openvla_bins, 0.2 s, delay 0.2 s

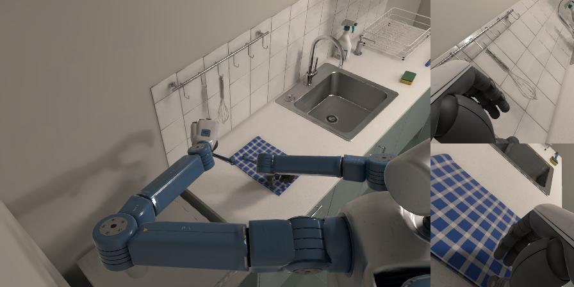R 284 176 1745, 6 70 71, 64 -57 51, 29, tips 21 41 176, 30 91 178, 6 91 178, -17 92 173, -39 95 155. L -19 -12 1552, -2 23 97, -10 97 -24, 45, tips 22 -33 176, 30 -100 178, 6 -100 178, -18 -100 173, -39 -103 155. Camera 1425, -6 -70 -72

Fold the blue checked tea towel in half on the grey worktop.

128 128 128 128 128 128 54 128 128 128 128 128 128 128 128 128 128 128 128 128 128 128 128 128 128 128 128 128 84 128 128 128 128 128 128 128 128 128 128 128 128 128 128 128
